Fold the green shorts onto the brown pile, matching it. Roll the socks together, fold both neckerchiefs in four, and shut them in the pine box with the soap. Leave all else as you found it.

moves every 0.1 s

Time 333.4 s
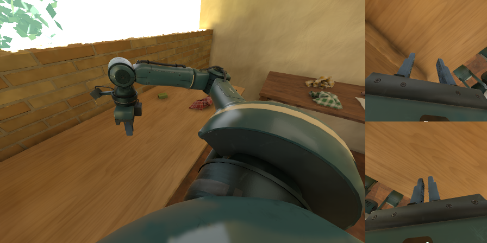C540 R447577333483598497483500598011e525540360 L385577247500598517600500500050e387528162 E445540

L500500500
hold
B500499500
B500497500
B499495500
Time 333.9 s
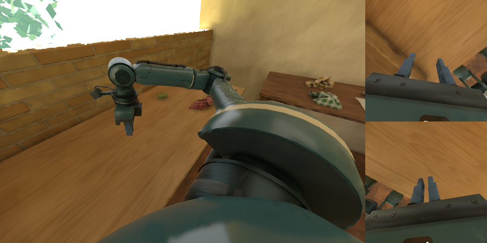C540 R447577333483598497483500598011e525540360 L385577247500598517600500500050e387528162 E445540

B499493500
B500491500
B500489500
B500487500
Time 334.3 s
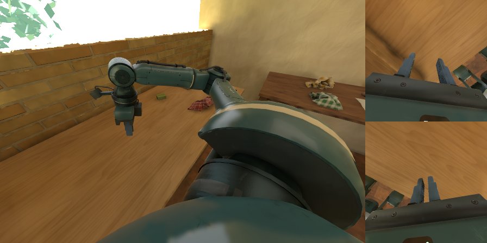C540 R447577333483598497483500598011e525540359 L385577247500598517600500500050e387528161 E445540

B499485500
B499484500
B499482500
B499480500
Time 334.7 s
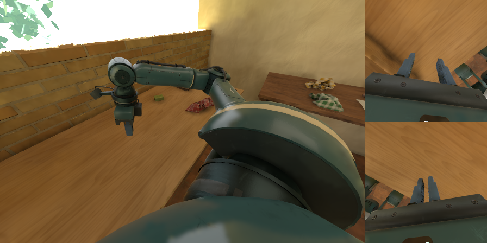C540 R447577333483598497483500598011e525540359 L385577247500598517600500500050e387528161 E445540

B499478500
B499476500
B499475500
B499473500
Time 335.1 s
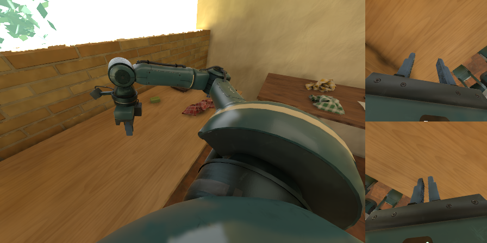C540 R447577333483598497483500598011e524540359 L385577247500598517600500500050e386528161 E445540

B499472500
B499470501
B499469501
B499468500
